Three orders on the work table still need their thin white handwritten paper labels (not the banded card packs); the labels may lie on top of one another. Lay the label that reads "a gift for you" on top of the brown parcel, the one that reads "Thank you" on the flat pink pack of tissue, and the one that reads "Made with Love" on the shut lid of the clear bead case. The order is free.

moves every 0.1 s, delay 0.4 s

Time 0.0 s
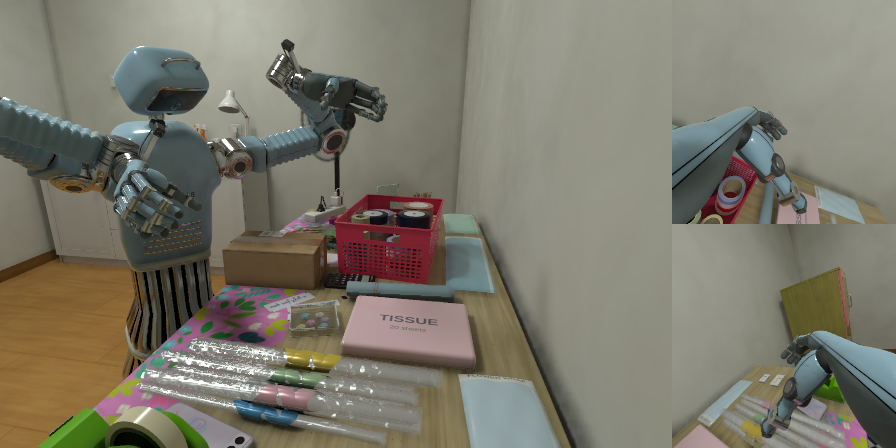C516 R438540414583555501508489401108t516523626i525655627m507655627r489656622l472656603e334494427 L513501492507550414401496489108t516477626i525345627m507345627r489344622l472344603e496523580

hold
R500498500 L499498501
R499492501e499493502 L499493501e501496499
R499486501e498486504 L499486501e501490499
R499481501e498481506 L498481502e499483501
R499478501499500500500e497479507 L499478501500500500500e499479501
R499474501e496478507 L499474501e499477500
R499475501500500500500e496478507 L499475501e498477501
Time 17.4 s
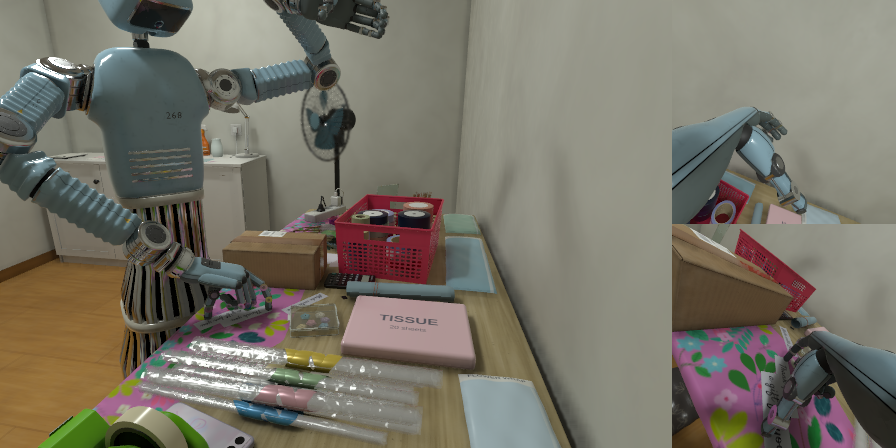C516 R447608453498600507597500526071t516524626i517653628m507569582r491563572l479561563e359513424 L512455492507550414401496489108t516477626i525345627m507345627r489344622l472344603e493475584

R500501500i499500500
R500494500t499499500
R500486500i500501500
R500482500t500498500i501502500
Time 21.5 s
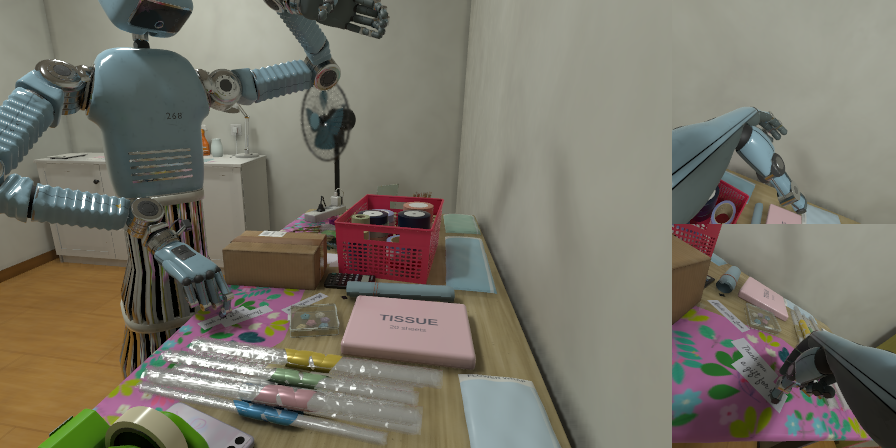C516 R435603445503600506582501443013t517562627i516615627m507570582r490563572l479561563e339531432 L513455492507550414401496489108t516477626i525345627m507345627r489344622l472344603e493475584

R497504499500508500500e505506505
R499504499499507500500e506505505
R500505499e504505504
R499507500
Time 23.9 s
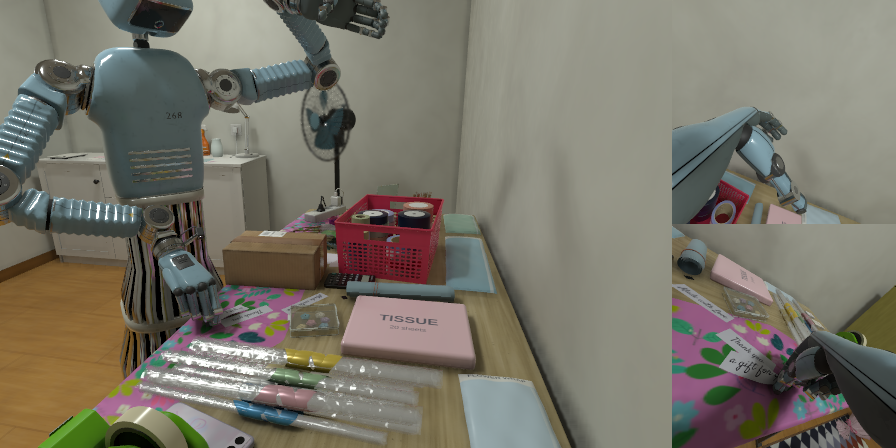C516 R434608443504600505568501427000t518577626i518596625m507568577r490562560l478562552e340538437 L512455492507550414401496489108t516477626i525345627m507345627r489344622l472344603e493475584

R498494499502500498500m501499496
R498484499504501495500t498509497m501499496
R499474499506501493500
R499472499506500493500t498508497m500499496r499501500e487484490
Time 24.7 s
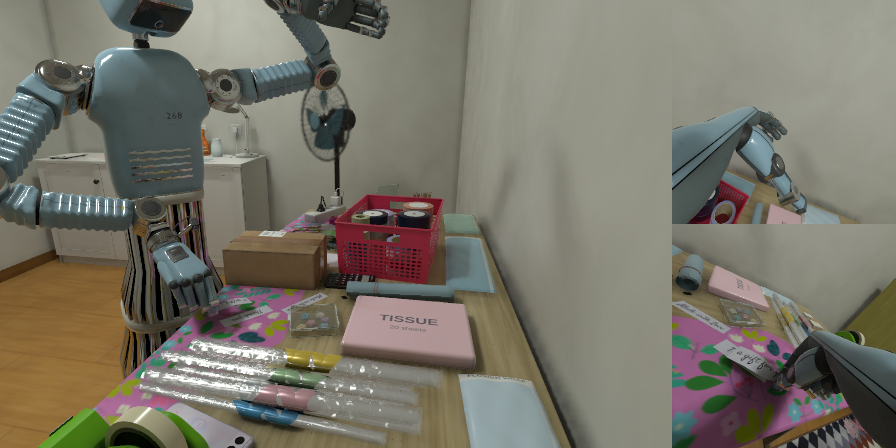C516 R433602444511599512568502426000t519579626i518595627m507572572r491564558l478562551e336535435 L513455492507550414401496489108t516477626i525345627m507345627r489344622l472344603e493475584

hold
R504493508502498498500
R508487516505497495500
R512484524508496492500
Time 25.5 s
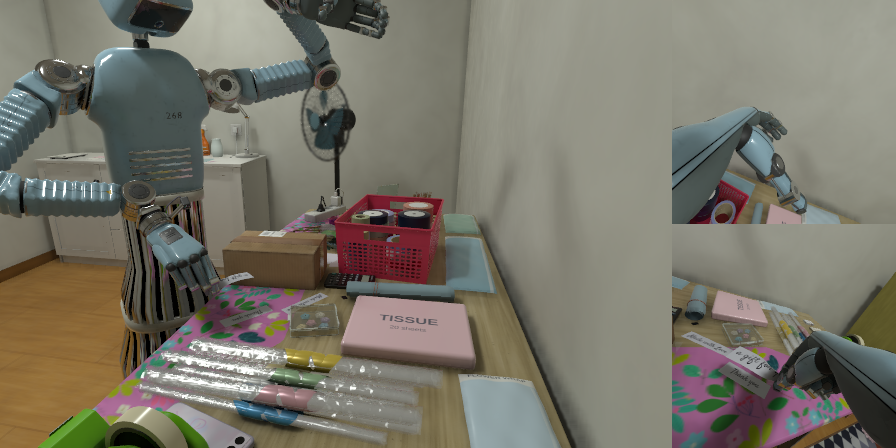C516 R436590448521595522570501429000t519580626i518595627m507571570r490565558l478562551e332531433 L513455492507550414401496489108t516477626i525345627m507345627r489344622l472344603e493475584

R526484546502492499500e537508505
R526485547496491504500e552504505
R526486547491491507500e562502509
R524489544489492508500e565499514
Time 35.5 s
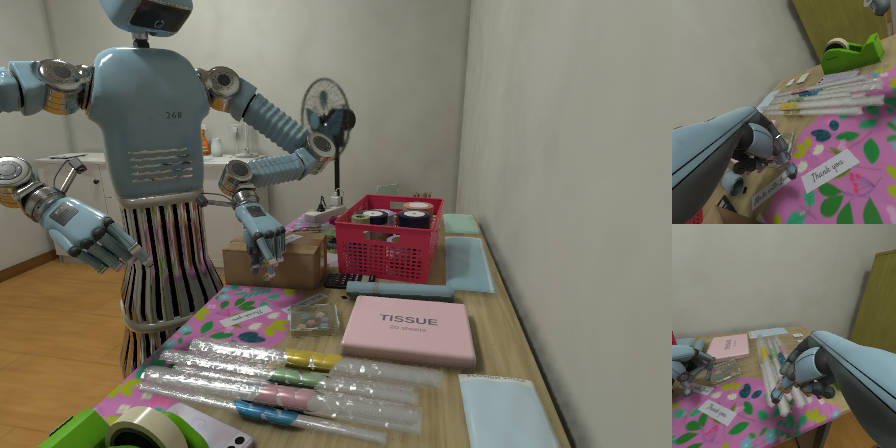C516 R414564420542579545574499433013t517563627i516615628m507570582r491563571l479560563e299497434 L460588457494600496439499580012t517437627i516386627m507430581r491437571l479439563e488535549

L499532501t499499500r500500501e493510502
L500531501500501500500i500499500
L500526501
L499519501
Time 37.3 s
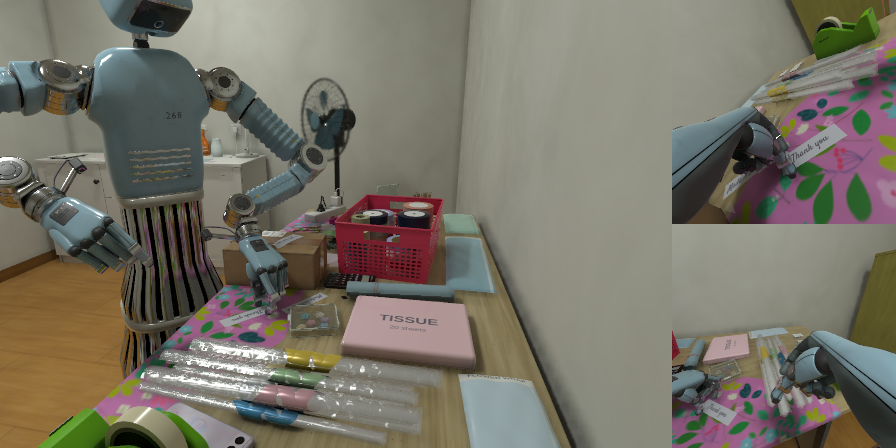C516 R414564420542579545574499433013t517563627i516615628m507570582r491563571l479560563e299497434 L460608457494600495440500580009t517435627i517388626m507431581r491437572l480439563e482542551

L499507503
hold
Lt499497499i501505501
hold
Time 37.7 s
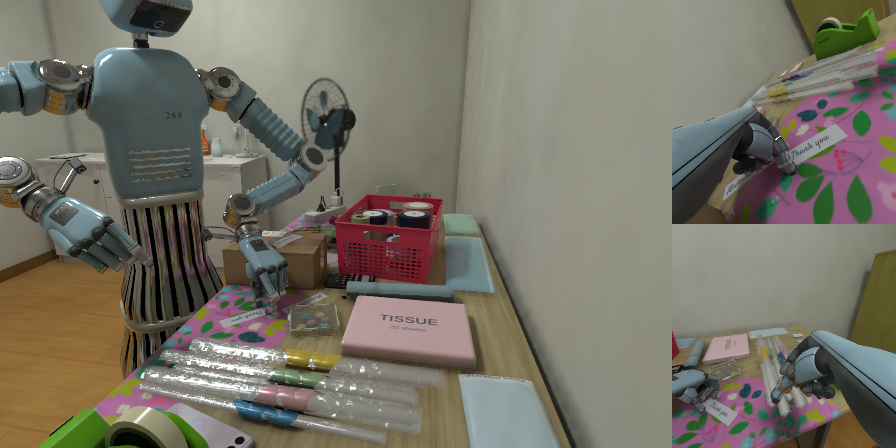C516 R414564420542579545574499433013t517563627i516615628m507570582r491563571l479560563e299497434 L460608457494600495440501580004t517431628i516390627m506431582r491437572l480439563e482542551

hold
Lt499500501i501502501
Lt499497500i501507500m501501497r500500497l501500498
Lt499494499i502511499m501501496r500501496l501500496
Lt499492498i502517497m501501496
Lt499490495i501514497m501501496r499500496l501500496
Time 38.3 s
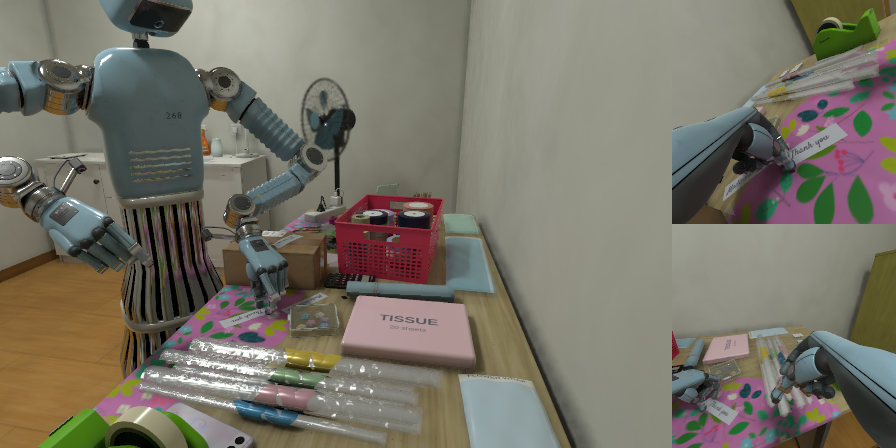C516 R414564420542579545574499433013t517563627i516615628m507570582r491563571l479560563e299497434 L460608457495600495440501580000t518427627i516391627m506431582r491437572l480439563e482542551

Lt499489496i501511498r499500496l501500497
L501507500t499490496i501507499m501501496l501500497
Lm501501496r500500496l500500497
L501504500500499500500r500500496l500500497
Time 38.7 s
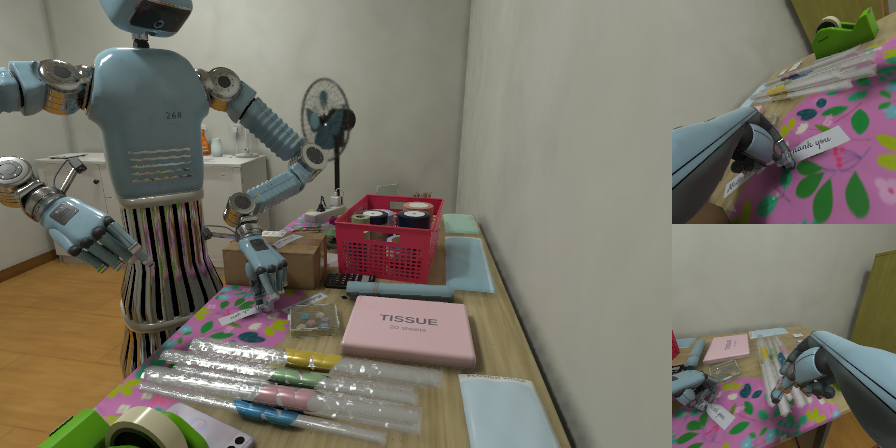C516 R414563420542579545574499433013t517563627i516615628m507570582r491563571l479560563e299497434 L460608458493600496440499580000t518422626i518404625m507433581r491438567l480439559e482542551

L501498500499499501500t498493498i500505500l500500497
L502489500497500503500i500504500r499499497l501499497
L502477501495500506500t498494498e511487510
L501472502494500507500t498492497i501506499m500501495r499499498l500499498e512483511
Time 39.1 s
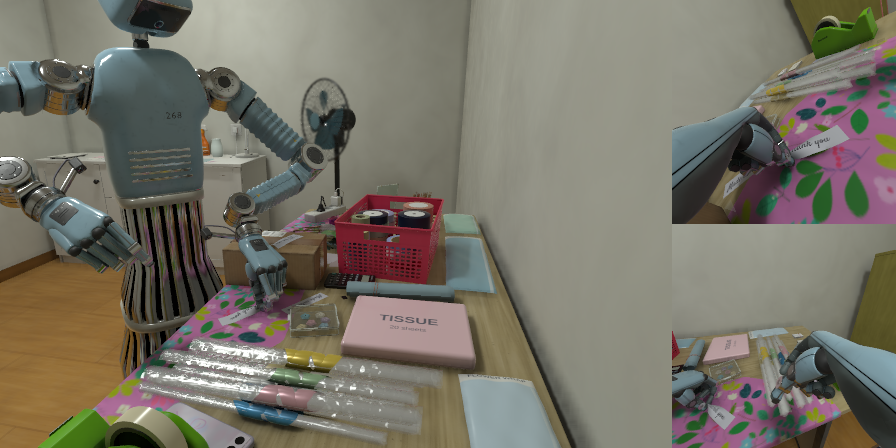C516 R413563420542579545574499433013t517563627i516615628m507570582r491563571l479560563e299497434 L460608458493600497440498580000t519420626i518405625m507434581r491438563l479439555e482542551

L501472501494500507500r500498498l500499498e511484511
L501478501495500506500
L500489501
Lr499498499
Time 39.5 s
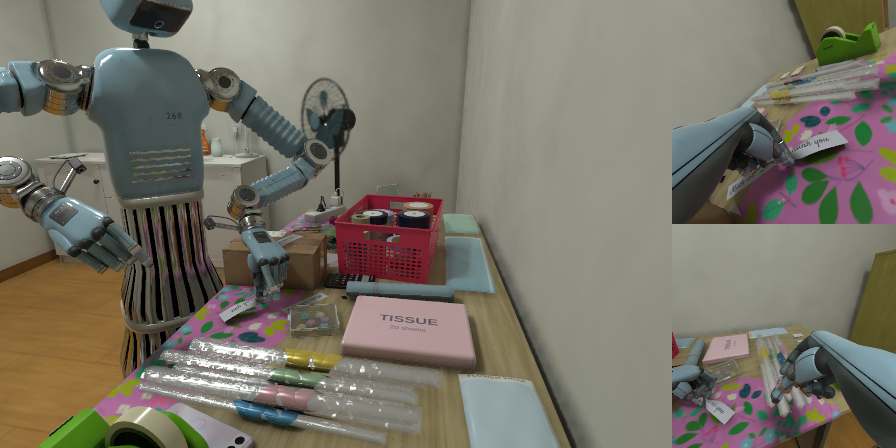C516 R414564420542579545574499433013t517563627i516615628m507570582r491563571l479560563e299497434 L460601458487599492440498580000t519420626i518405626m507433580r490438560l479438552e484539553

L500500500
hold
L505498499499500501500
L517495497498499503500
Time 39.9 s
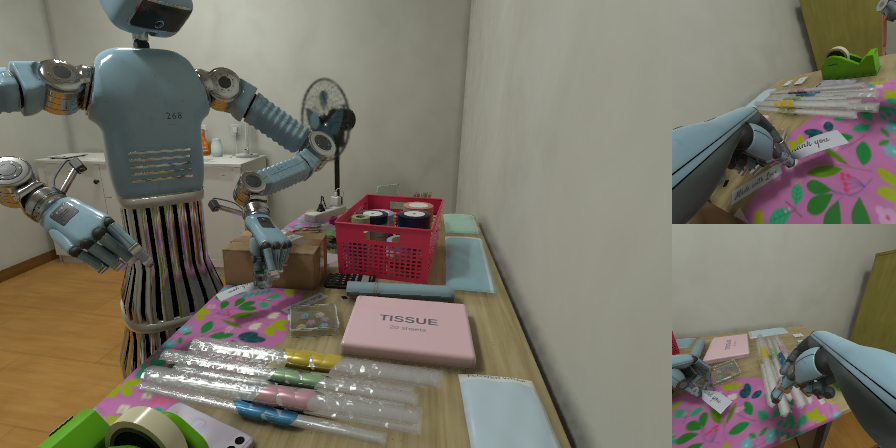C516 R414564420542579545574499433013t517563627i516615628m507570582r491563571l479560563e299497434 L460594458480597486440499580000t518420626i518405626m507433580r490435558l478437551e488534557

L531493495496498506500
L542493493493498510500
L550495492491498511500i500505499e510476514
L554496491491497510500e509480508
L556497490493497509500
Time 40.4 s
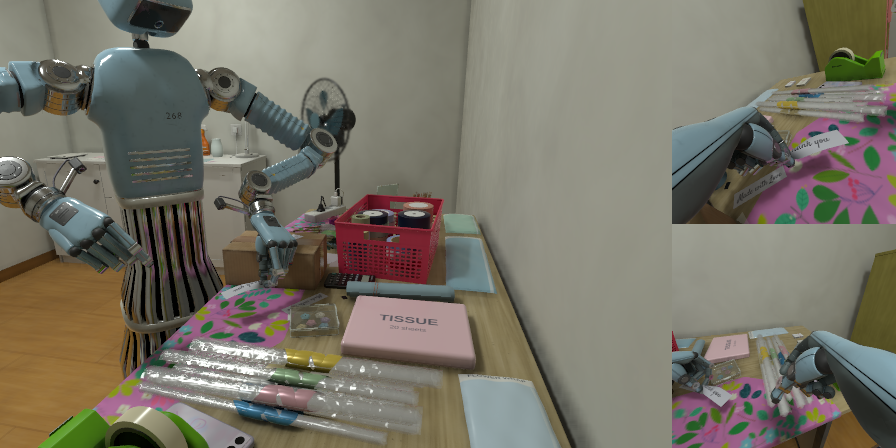C516 R414564420542579545574499433013t517563627i516615628m507570582r491563571l479560563e299497434 L467592456476596483439498579000t518420626i518405626m507433580r490435557l478437551e490530559

L556498489495497506500
L555499489497497503500
L554500489500497500500
L554500488503497496500
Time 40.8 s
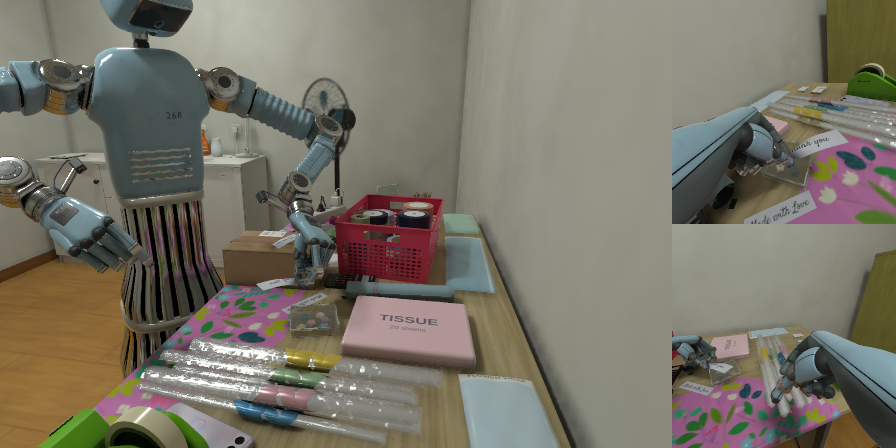C516 R414564420542579545574499433013t517563627i516615628m507570582r491563571l479560563e299497434 L485590452463589473437498578000t518420626i518405626m507433580r490435557l478437551e493523563

L554500488506497493500
L552501488509497492500
L550503487510497490500
L544506488510497489500
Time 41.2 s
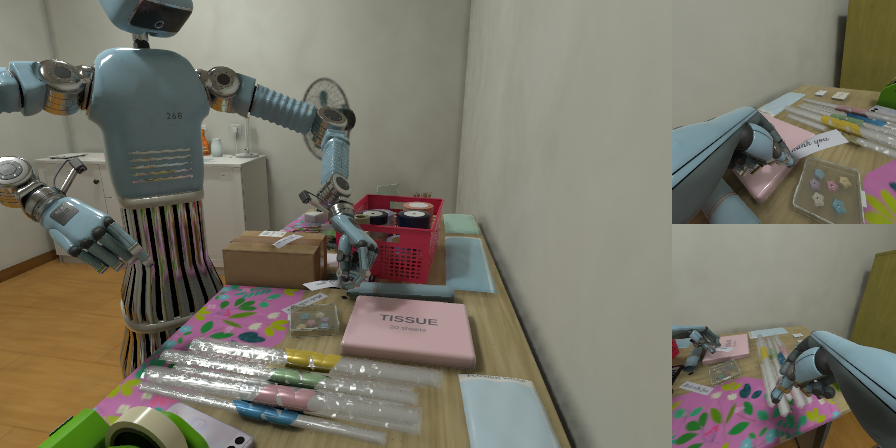C516 R414564420542579545574499433013t517563627i516615628m507570582r491563571l479560563e299497434 L512590446462587470434497575000t518420626i518405626m507433580r490435557l478437551e498515554

L532512492509498491500e496494461
L520516495506499494500e494502470
L509517498503499497500
L501516500
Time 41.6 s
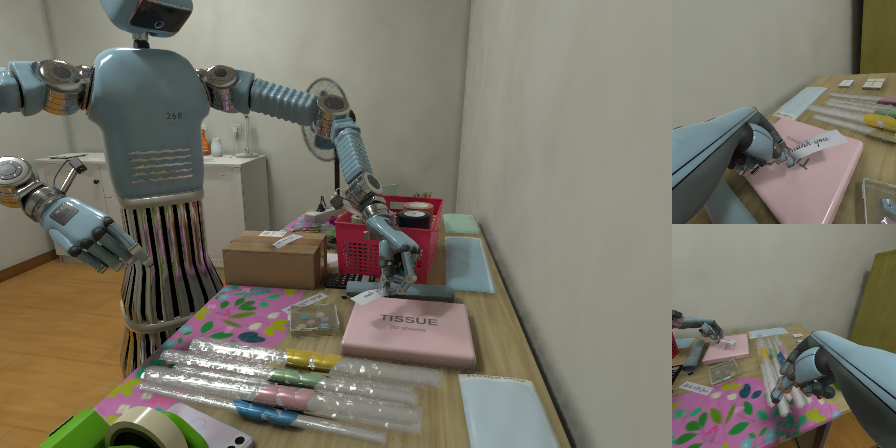C516 R414564420542579545574499432013t517563627i516615628m507570582r491563571l479560563e299497434 L532592441473594479431497572000t518420626i518405626m507433580r490435557l478437551e500508541

hold
hold
hold
hold
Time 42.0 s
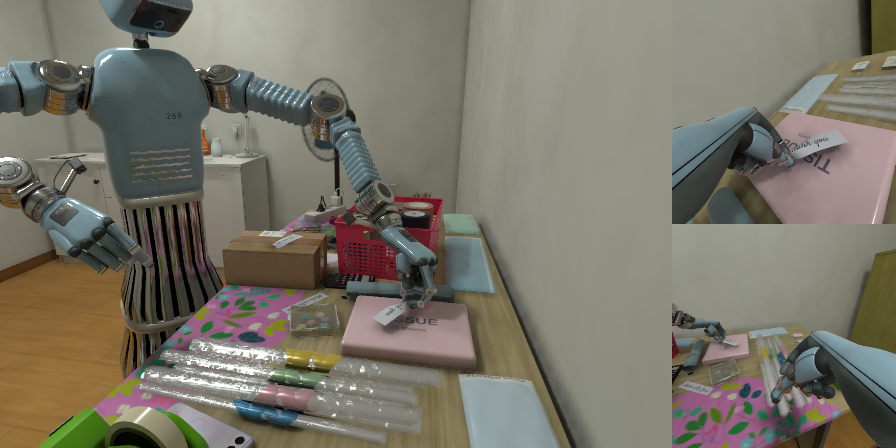C516 R414564420542579545574499433013t517563627i516615628m507570582r491563571l479560563e299497434 L540599439480597485430496571000t518420626i518405626m507433580r490435557l478437551e497510528

Lt499494498i501504500m501501497l500501500
Lt498501500i500497501m501500498r500500502l501502503
Lt498509501i499486502m500499500r500502509l502503506
Lt498512500i498481501m500499502r500501508l502501510
Lt498514500i498483500r500501506
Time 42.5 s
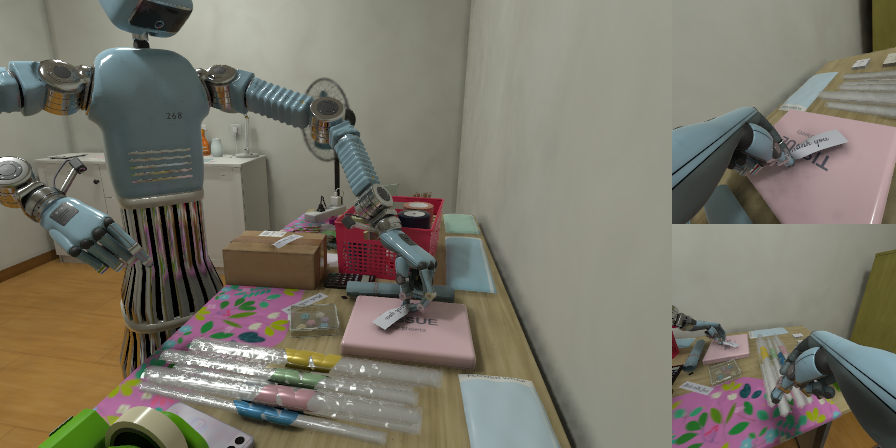C516 R414564420542579545574499433013t517563627i516615628m507570582r491563571l479560563e299497434 L540599439480597485430496571000t518420626i518405626m507433580r490435557l478437551e497510528

L500500500i499492500r500500503
Lt499504500r500500503l501500502
L500499500l501500502
Li500501500r500500503
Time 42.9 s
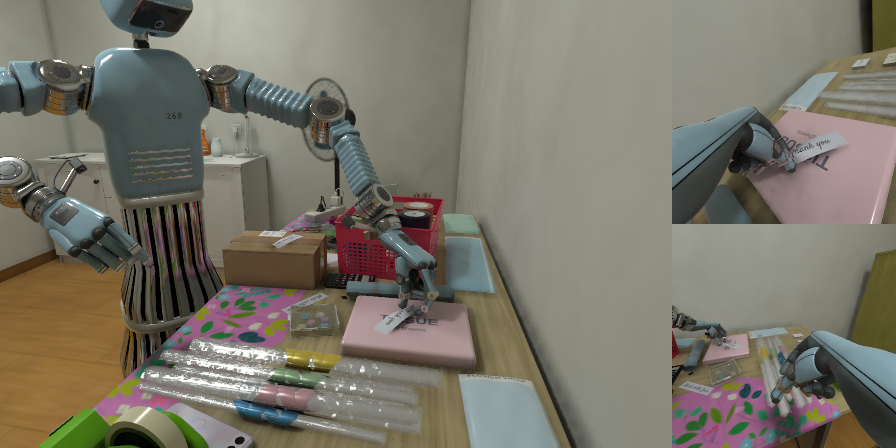C516 R414564420542579545574499433013t517563627i516615628m507570582r491563571l479560563e299497434 L540599439480597485430496571007t517432627i517387627m507431581r490436566l479440560e497510528

hold
L500499500r500500502
L500498500r500500502
L500496500500500499500
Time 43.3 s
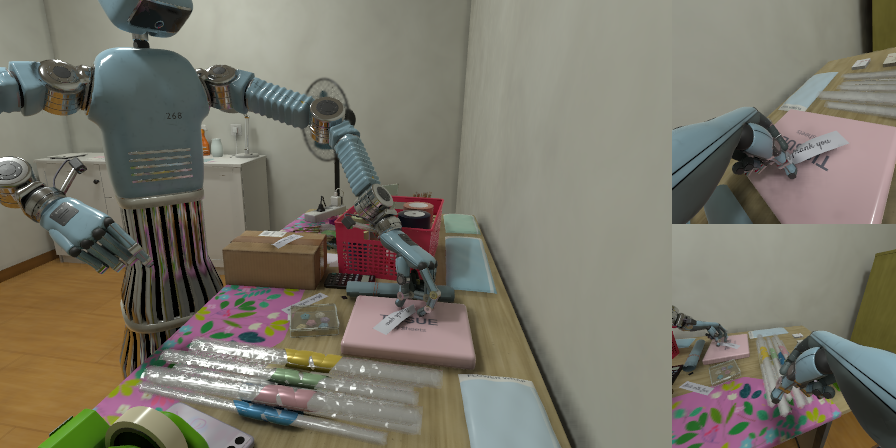C516 R414564420542579545574499433013t517563627i516615628m507570582r491563571l479560563e299497434 L540599439480597485430496571012t517436627i516385627m507431581r490437569l479440563e497510528

L500492500500500497500
L501490498499500495500
L504490495498501493500
L506493493497501492500
L507497492497500493500m500499500
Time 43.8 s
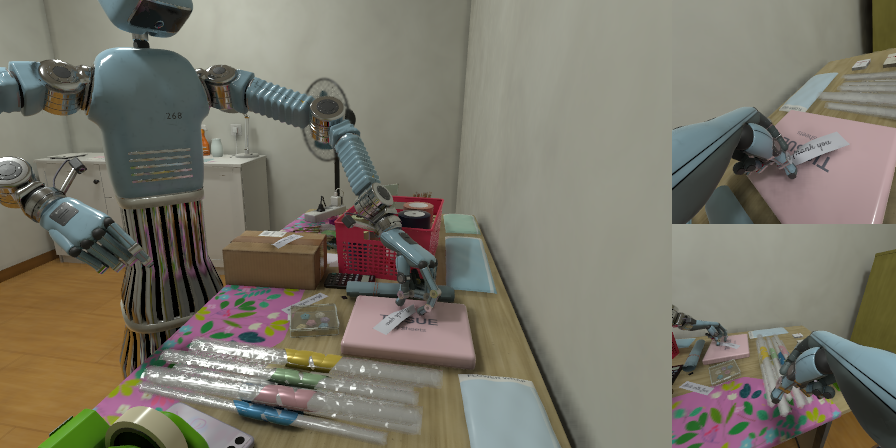C516 R414564420542579545574499433013t517563627i516615628m507570582r491563571l479560563e299497434 L540598439481597485430497571011t517436627i516385627m507431581r491437571l479440563e497510529

L506502494498499494500
L503507496
L501510499
L500510500
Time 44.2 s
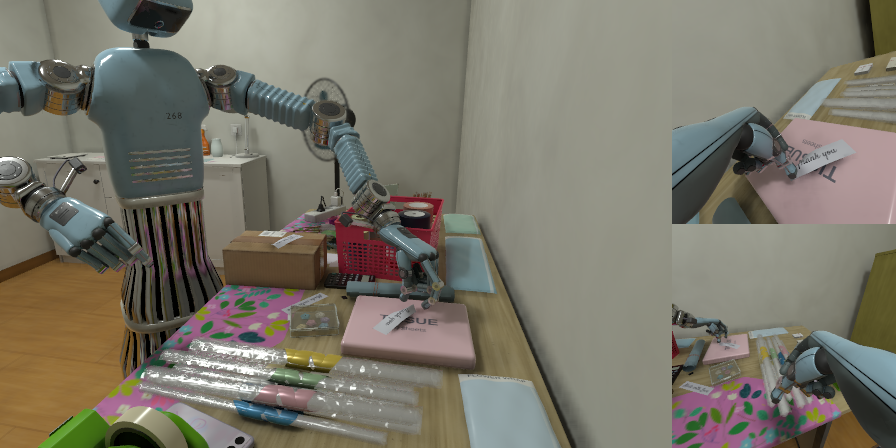C516 R414564420542579545574499433013t517563627i516615628m507570582r491563571l479560563e299497434 L542594437490598483430505572011t517436627i516385627m507431581r491437571l479440563e497513532

L500510501m500501500
L500508500
L500504499t499501499
L499502500
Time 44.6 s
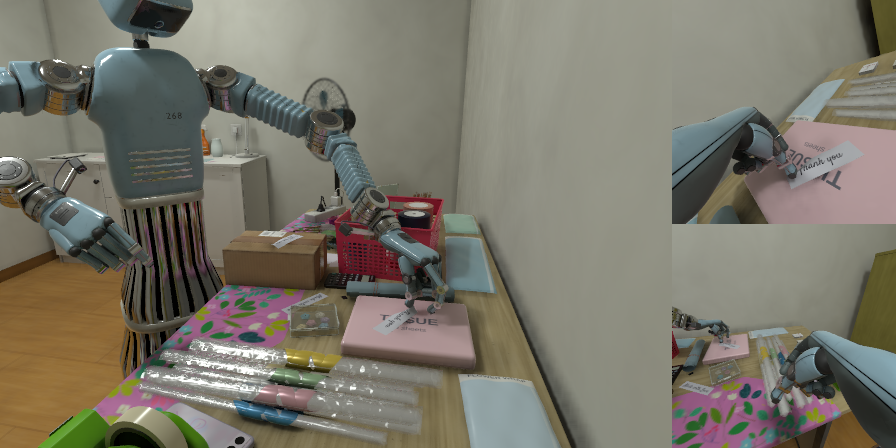C516 R414564420542579545574499433013t517563627i516615628m507570582r491563571l479560563e299497434 L544597435495598481430510571012t517436627i516385627m507431581r491437571l479440563e494518530

Lt498500499
L500499500
L500494500
L500489500t498502500
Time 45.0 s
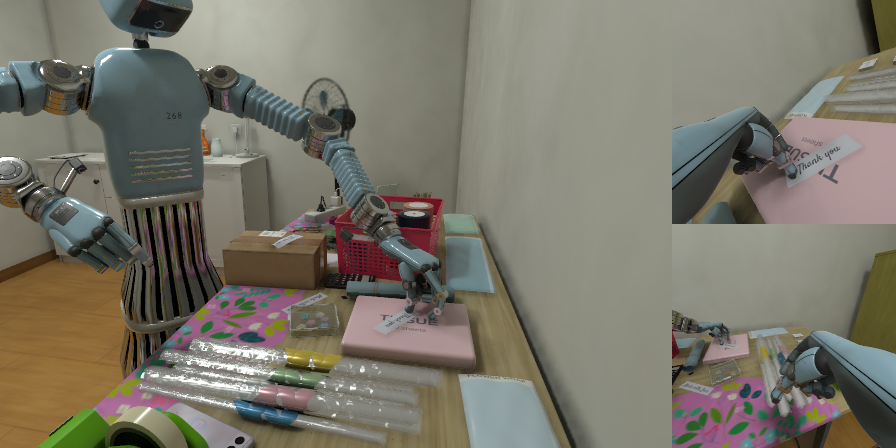C516 R414564420542579545574499433013t517563627i516615628m507570582r491563571l479560563e299497434 L544600435495598481430510571012t517437627i516385627m506431581r491437571l479440563e493521529

L500488500t499502500
L500493500t500501500
hold
hold
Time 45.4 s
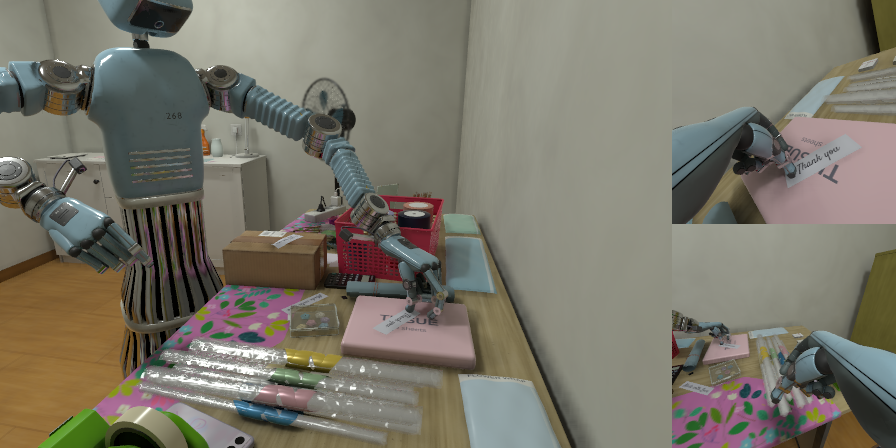C516 R414564420542579545574500433013t517563627i516615628m507570582r491563571l479560563e299497434 L544599435495598481430510571011t516435627i516385627m506431581r491437571l479440563e493520530

L500499501
hold
hold
R510501507500500501500 L500493501499501500500t499510501i500491500
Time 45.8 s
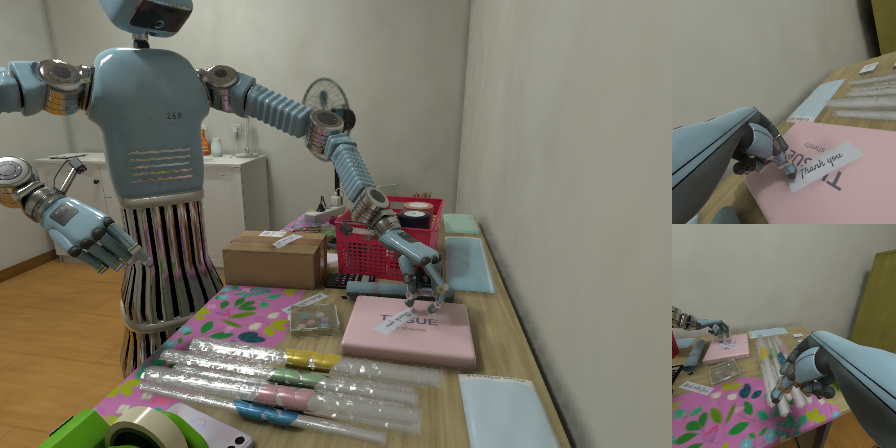C516 R414564420542579545574499433013t517563627i516615628m507570582r491563571l479560563e299497434 L544596435495598481430510571012t517436627i516385627m506431581r491437571l479440563e494518531

R521501515 L500484502499501501500t500515501i500483500
R530502521498499502500 L502476505498501503500t500515501i500484500
R534504525497499504500e530517487 L502471509498502505500t499511500
R536506529496499505500e538518486 L503465514497502507500
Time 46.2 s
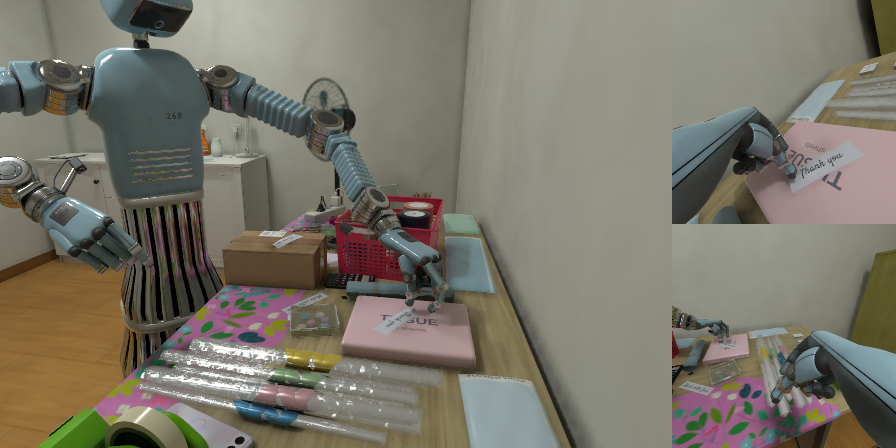C516 R415564421541579545574500432013t517563627i516615628m507570582r491563571l479560563e300498433 L544595435495598481431511571014t517438627i516384627m506431581r491437571l479440563e495517531

R538508530495498505500 L505461520496503508500
R538511531494498506500 L505461526495504510500
R538513531493498508500 L506461529494504511500
R537514532493497508500e557518496 L508462531493504512500
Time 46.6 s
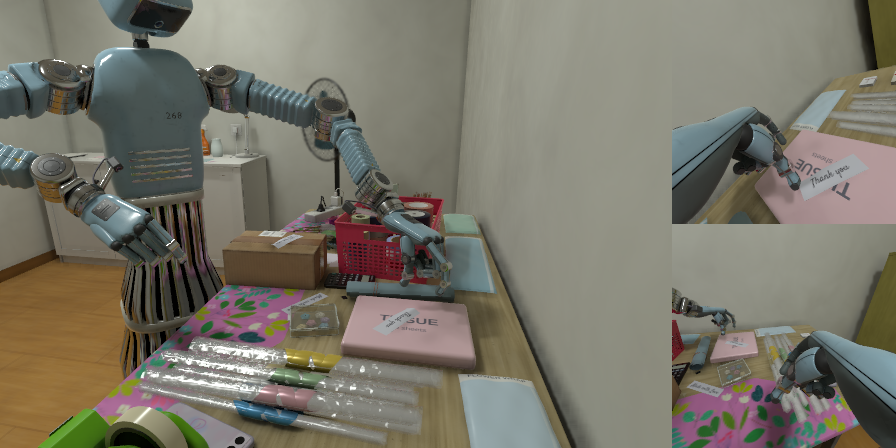C516 R429566431536583543575501433013t517563627i516615628m507570582r491563571l479560563e313505428 L544582438488597477431509572037t516453628i516368627m506432582r491437571l479440563e500506538

R537515531493497508500e559515500 L509464532493504512500
R536517531492497509500e561515506 L509468531495504512500
R535519531492497510500e561513511 L507474527496504511500
R535521529491497510500e560510516 L507479521496504508500
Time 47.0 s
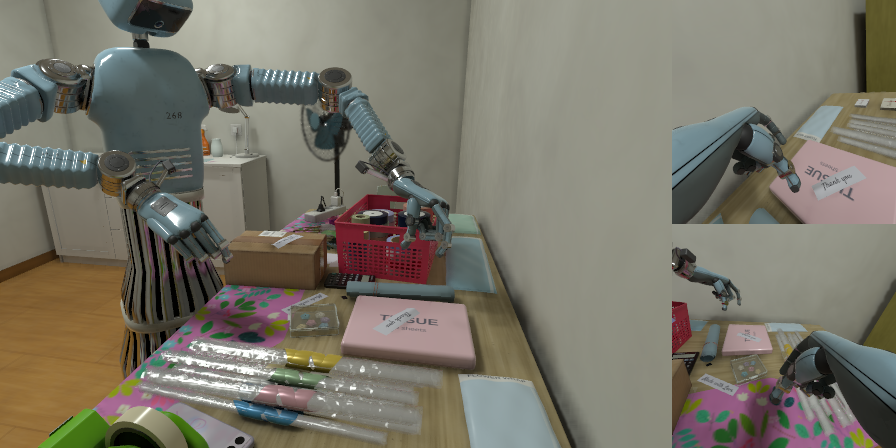C516 R444571442527589537577503436013t517563627i516615628m507570582r491563571l479560563e329513425 L546568448475593471434506575037t516454628i516368627m506432582r491437571l479440563e503491544

R534523528491497510500e558508521 L505484516497503506500e499498508
R530522525492497509500e551507523 L503491509498501504500
R525520520493497508500e542505522 L501497503
R519517515494497506500e532504520
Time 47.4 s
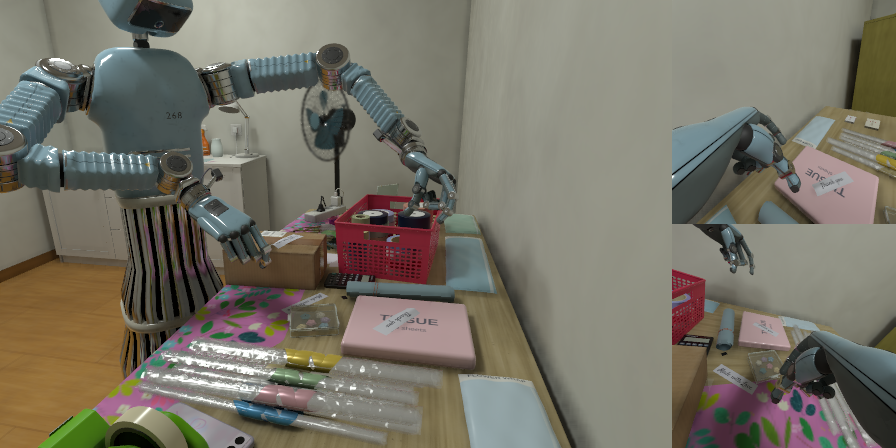C516 R461581456510596526579508439013t517563627i516615628m507570582r491563571l479560563e362521428 L550554461458584465438502579037t516454628i516368627m506432582r491437571l479439563e502475548

R514514510495498505500 L499499499
R508507506
hold
hold
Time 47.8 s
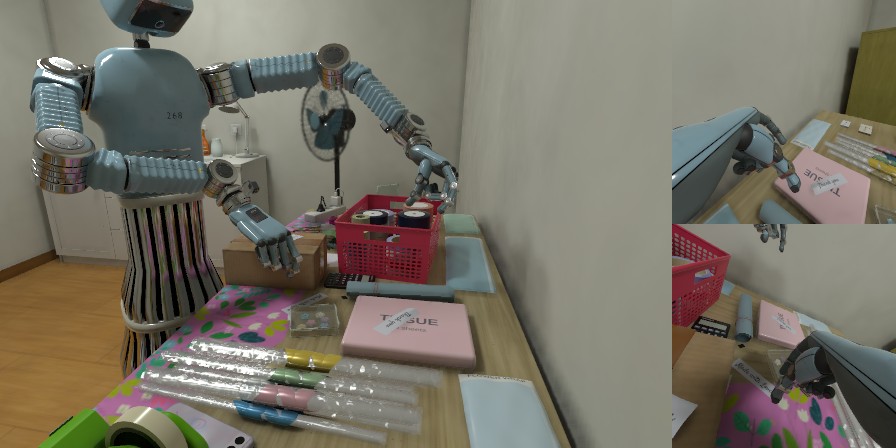C516 R472590465496599515580512442013t517563627i516615628m507570582r491563571l479560563e381523438 L551551463455582464439501579037t516454628i516368627m506432582r491437571l479440563e502475549

hold
hold
R499509500
R499518500
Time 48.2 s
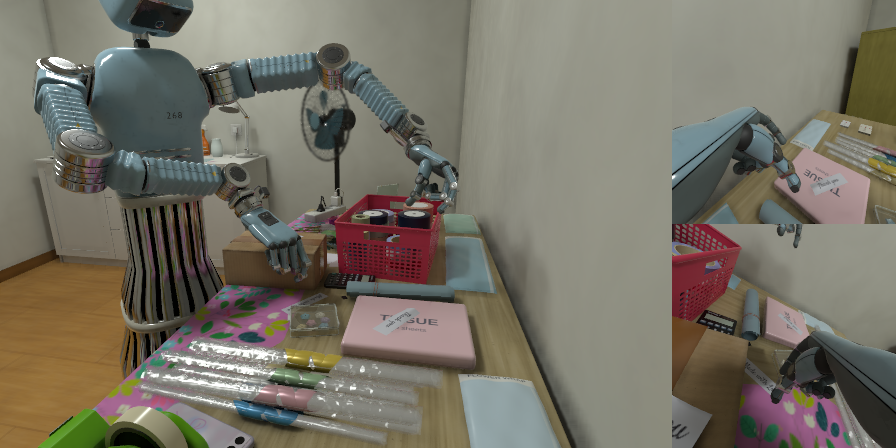C516 R474592466494599513580513442013t517563627i516615628m507570582r491563571l479560563e385523440 L550551463455582464439501579037t516454628i516368627m506432582r491437571l479439563e502475549

R499523500
R499523500
R500520500e501508506
R500515500499499499500
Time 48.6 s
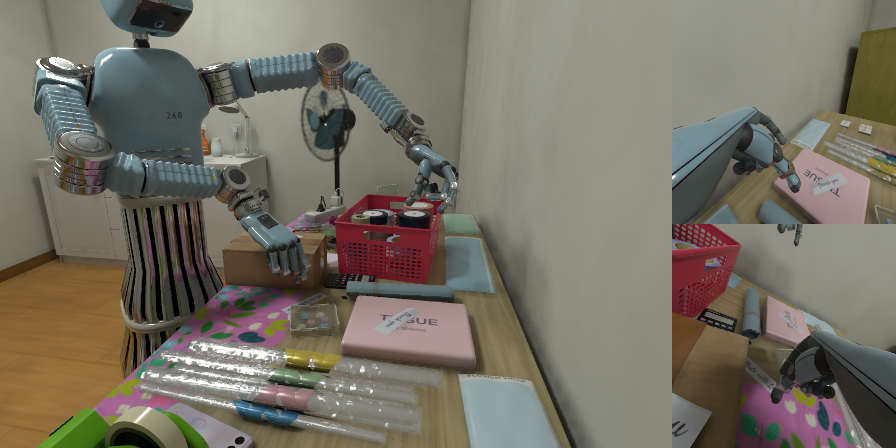C516 R474596466494599513581513442013t517563627i516615628m507570582r491563571l479560563e384526441 L550551463455582464439501579037t516454628i516368627m506432582r491437571l479439563e502475549

R499511500
R499509501500500500500
R499506500
R500503500
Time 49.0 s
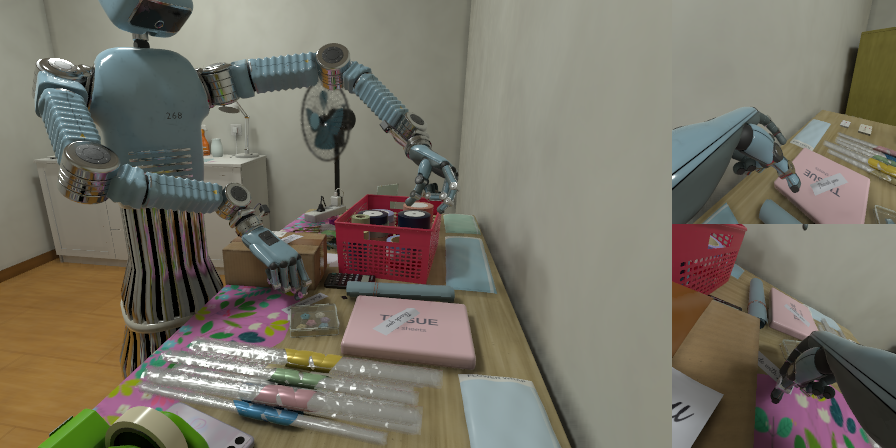C516 R474605466494599513581512443013t517563627i516615628m507570582r491563571l479560563e384530444 L550551463455582464439501579037t516454628i516368627m506432582r491437571l479439563e502475550

R499504500i500501500
hold
hold
hold
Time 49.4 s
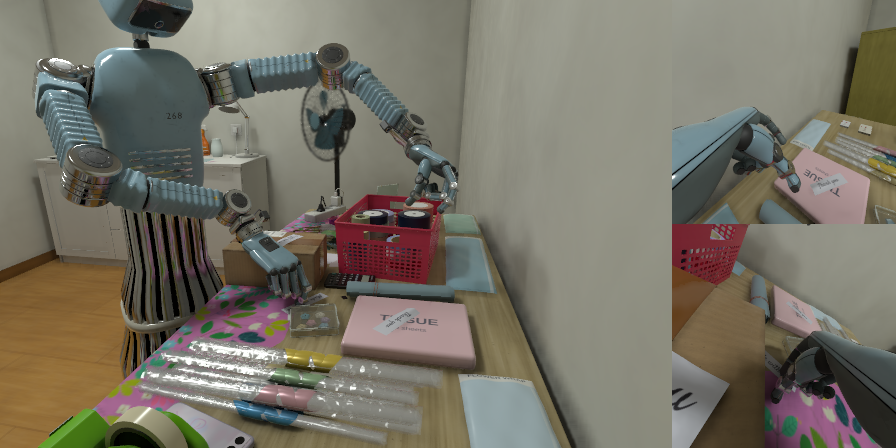C516 R474607466495599512581512442012t517563627i516614627m507570582r491563571l479560563e384531445 L550551463455582464439501579037t516454628i516368627m506432582r491437571l479439563e502475550

R496504500500501501500i499502502
R492504499500502501500i499503502
R487504497501503501500
R484505495501504501500
R481505494500505501500
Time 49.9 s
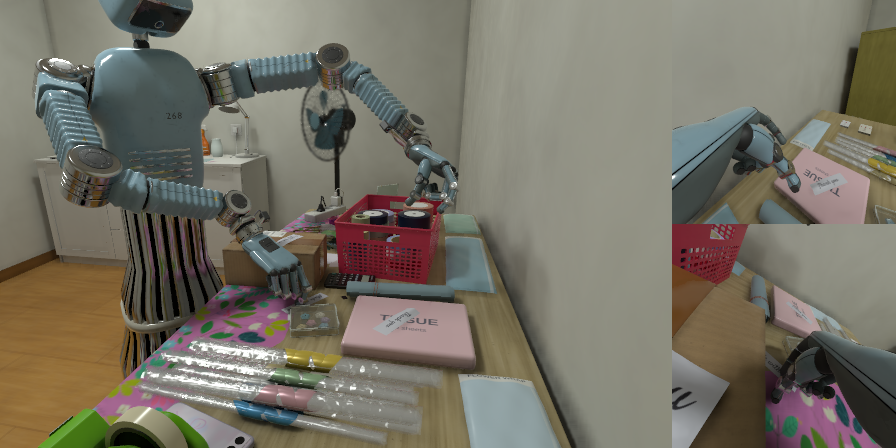C516 R474607466495599512581511442013t517563627i516614626m507570582r491563571l479560563e384531445 L550551463455582464439501579037t516454628i516368627m506432582r491437571l479439563e502475549

R479505494500506502500e489503495
R480505494501506502500i500500501e490502495
R481505494501505502500e490502496
R484505495500504502500
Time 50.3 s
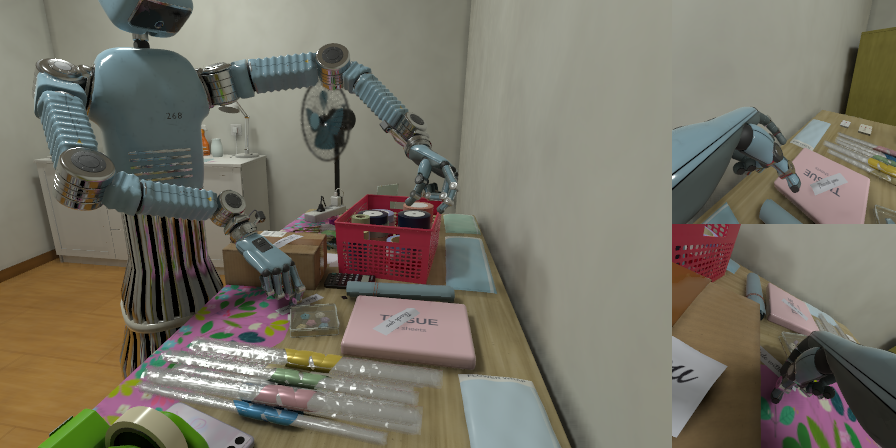C516 R470607465496599513579511439013t517563627i516615627m507570582r491563571l479560563e381532444 L550551463455582464439501579037t516454628i516368627m506432582r491437571l479439563e502475550

R487505496500503502500
R491503498
R495500499
R497492499i499499501
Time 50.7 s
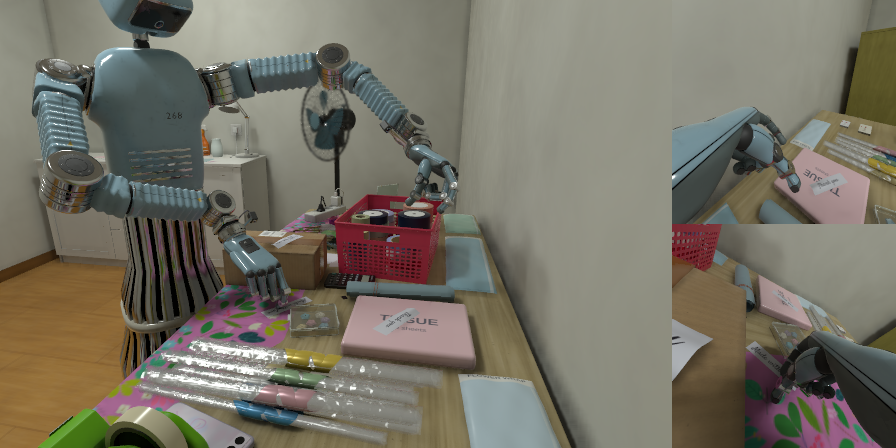C516 R462607463497599513573511433013t517563627i516615627m507570582r491563571l479560563e375534442 L550551463455582464439501579037t516454628i516368627m506432582r491437571l479439563e502475549

R498485499
R499482500i500499500
R500485501
R500491500i501500499e503494497
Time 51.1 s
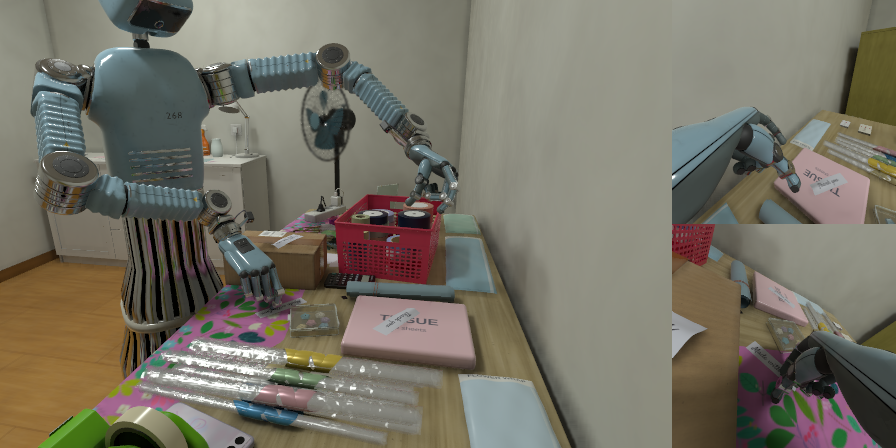C516 R460607462496599513573511432013t517563627i516616628m507570582r491563571l479560563e374534441 L550551463455582464439501579037t516454628i516368627m506432582r491437571l479439563e502475549

Re502496498
hold
hold
R500500497499502499500t500503499i500496500
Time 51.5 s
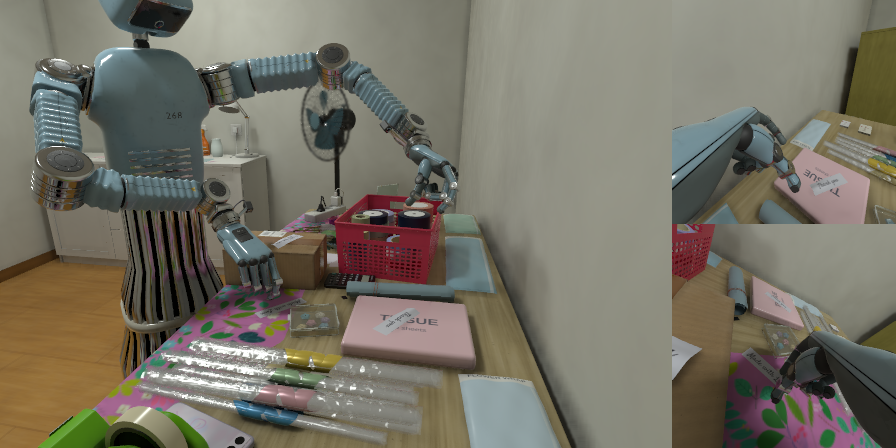C516 R460600462496599513572512432013t517563627i516614628m507570582r491563571l479560563e374531439 L550551463455582464439501579037t516454628i516368627m506432582r491437571l479439563e502475549

R500501492499504498500
R501504489498506498500t500504499i500497500
R501507487497507497500t499502500i500498500m500499499l501500499
R501508488497507496500t499502500i500497500m500498496r500500497l501500497
R500510489497507497500i499500500m500499500r500500501l501500500
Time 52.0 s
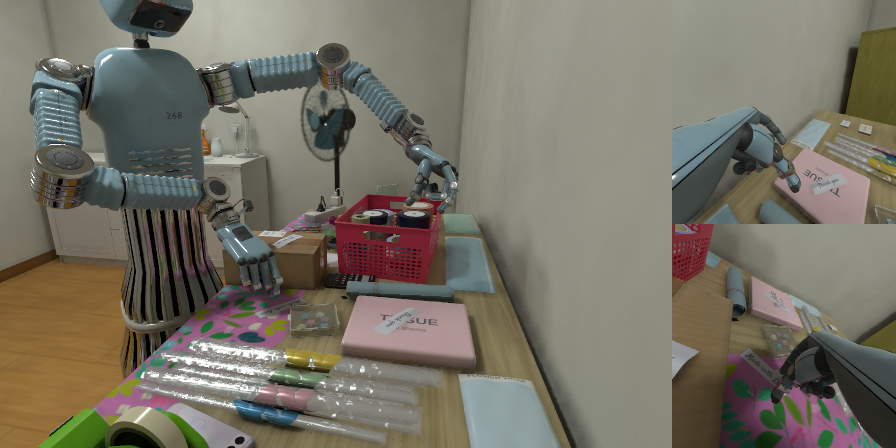C516 R460600461497599512571511431011t517563627i516613627m507570582r491563571l479560563e374531439 L550551463455582464439501579037t516454628i516368627m506432582r491437571l479439563e502475550

R500510493497506498500i500501500r500500501
R500509496498505498500
R500508498
R500508500e502501503
